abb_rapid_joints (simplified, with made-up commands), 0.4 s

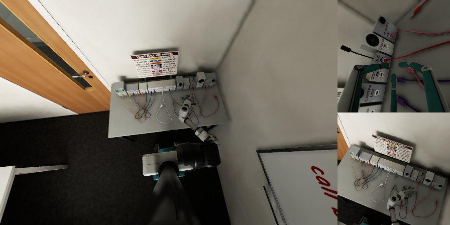R joints 8 27 -40 87 -41 -63 -85, 630 -340 67, 76 -48 -44, -35 27 -90, 34, tips 0 -23 199, 20 12 200, -20 12 200. Torso joints 483. Base. Camera 31 -16 1202, 36 -4 -93, -13 -99 0
MoveAbsJ [8.0,27.2,-39.6,86.7,-41.1,-63.0,-85.1], v10, fine, tool0;
g_MoveTo 33.6;
Set_thumb [0.0,-23.2,199.5];
Set_index [20.0,11.8,199.6];
Set_middle [-20.2,11.6,199.5];
Set_torso [483.0];
Set_base [0.0,0.0,0.0];

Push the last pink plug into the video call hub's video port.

MoveAbsJ [10.2,16.4,-38.0,84.7,-40.2,-81.1,-87.2], v150, fine, tool0;
g_MoveTo 33.8;
Set_thumb [0.0,-23.3,199.5];
Set_index [20.2,11.9,199.7];
Set_middle [-21.0,11.9,199.9];
Set_base [0.2,0.0,0.0];
